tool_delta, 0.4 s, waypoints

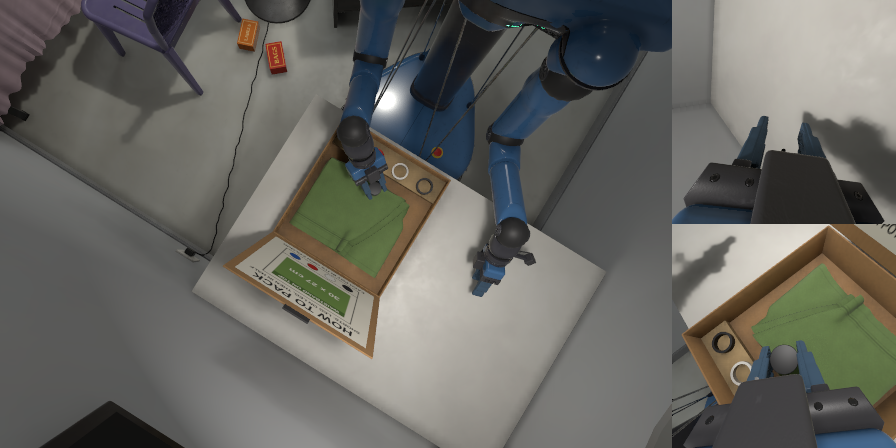R 110 1320 160, 30 80 -53, -87 0 -49, 35. L 395 1342 -100, -15 78 -61, 20 63 75, 44. Base. Camera 1445, 0 100 5, 100 0 0

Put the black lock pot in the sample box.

R534368545529500463498 L500500500500500500500 B500500500
